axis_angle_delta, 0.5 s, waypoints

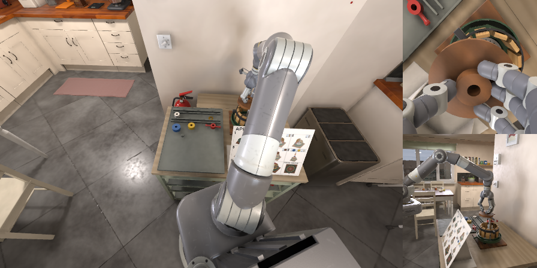R 590 -384 269, 0 1 -100, 37 -93 -1, 40, tips 0 -28 175, 30 18 176, 0 36 179, -30 17 176. Base. Camera 9 131 908, 55 -20 -81, -34 -94 0

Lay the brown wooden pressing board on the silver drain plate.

position: 0.6 -4.3 -0.6; rotation: -0.78 -0.38 -0.50 0.9; gripper: 2.5; thumb: 0.0 1.6 -0.5; index: 0.0 0.0 0.0; middle: 0.0 -2.4 -0.6; ring: 0.0 -0.1 0.0
base: 0.0 0.0 0.0
